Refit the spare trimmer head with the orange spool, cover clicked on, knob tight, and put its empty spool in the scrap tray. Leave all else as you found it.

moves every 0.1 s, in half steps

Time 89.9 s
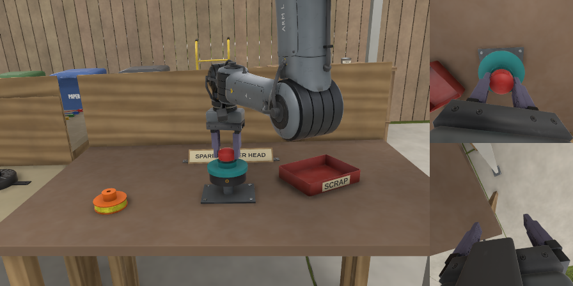C519 R661589429500600500597500474094e645533340 L503589470500600500402500520047e532535384

L499500496500390500500
L499500496500390500500
L501498496500390500500
L501498496500390500500
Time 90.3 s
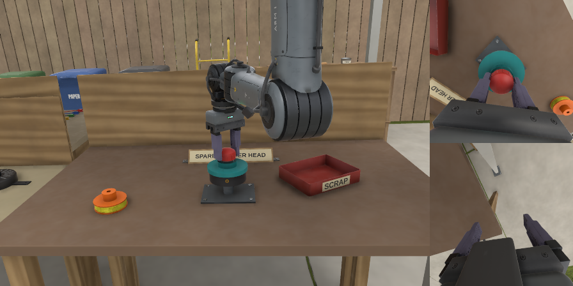C519 R661589429500600500597500474094e645533340 L503589470500600500419500441047e528535383

L501498496500390500500
L501496496500390500500
L501496497500392500500
L501496497500390500500
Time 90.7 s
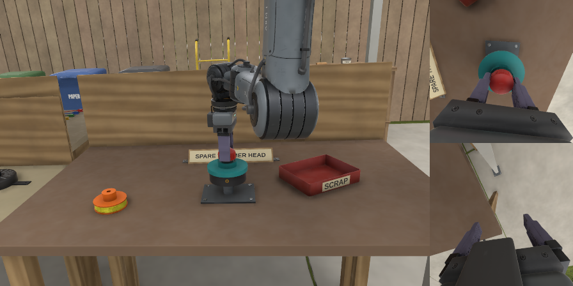C519 R661589429500600500597500474094e645533340 L503589470500600500490500401047e524535384

L501494497500390500500
L501494497500390500500
L501492497500390500500
L500494500500390500500
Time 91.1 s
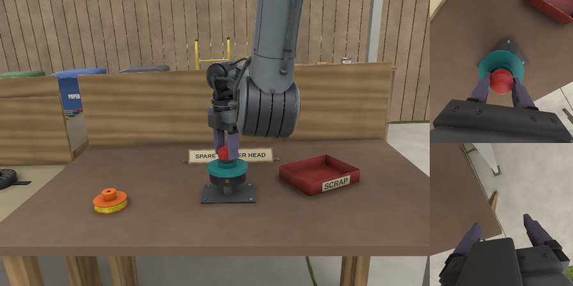C519 R661589429500600500597500474094e645533340 L503588470500600500567500426047e517535386

L500500500500390500500
L500500500500392500500
L500500500500392500500e484498510
L500500500500390500500e496500501
